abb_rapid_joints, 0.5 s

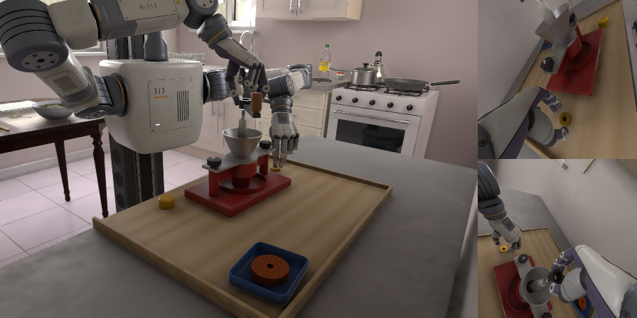R joints 122 36 -87 111 98 -72 41, 465 -26 1076, 3 -1 -100, 77 63 2, 21, tips 15 29 123, 24 64 125, 6 67 125, -10 42 56, -22 42 51. L joints 104 66 -99 135 77 -56 34, 426 158 877, 0 0 -100, -76 65 0, 39, tips 15 -20 124, 24 -74 126, 6 -74 125, -10 -40 66, -21 -39 60. Torso joints 544. Base. Camera 1004 -589 1210, -66 67 -34, 70 71 3
T_ROB_R: MoveAbsJ [122.5,35.6,-86.7,110.7,97.8,-72.0,41.0], vmax, fine, tool0;
T_ROB_R: g_MoveTo 21.3;
T_ROB_R: Set_thumb [15.4,29.4,123.4];
T_ROB_R: Set_index [23.8,64.2,124.8];
T_ROB_R: Set_middle [6.2,67.2,124.7];
T_ROB_R: Set_ring [-10.4,42.0,55.9];
T_ROB_R: Set_little [-22.0,41.9,50.6];
T_ROB_L: MoveAbsJ [103.8,66.4,-99.3,135.4,76.6,-56.3,34.1], vmax, fine, tool0;
T_ROB_L: g_MoveTo 39.0;
T_ROB_L: Set_thumb [15.1,-20.0,124.3];
T_ROB_L: Set_index [23.6,-73.9,125.5];
T_ROB_L: Set_middle [6.4,-74.1,125.4];
T_ROB_L: Set_ring [-9.8,-40.3,66.2];
T_ROB_L: Set_little [-21.5,-38.7,59.8];
Set_torso [544.0];
Set_base [0.0,0.0,0.0];

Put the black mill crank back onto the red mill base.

T_ROB_R: g_MoveTo 6.7;
T_ROB_R: Set_thumb [16.9,52.6,115.3];
T_ROB_R: Set_index [21.6,54.0,120.7];
T_ROB_R: Set_middle [5.9,54.0,119.5];
T_ROB_R: Set_ring [-10.6,42.2,55.8];
T_ROB_R: Set_little [-21.4,41.1,50.9];
T_ROB_L: MoveAbsJ [103.6,66.4,-99.4,135.5,76.2,-56.2,34.4], vmax, fine, tool0;
T_ROB_L: g_MoveTo 57.2;
T_ROB_L: Set_thumb [15.1,3.9,124.9];
T_ROB_L: Set_index [18.0,-99.1,125.7];
T_ROB_L: Set_middle [5.3,-47.8,94.5];
T_ROB_L: Set_ring [-9.8,-40.6,66.1];
T_ROB_L: Set_little [-21.3,-38.6,59.8];
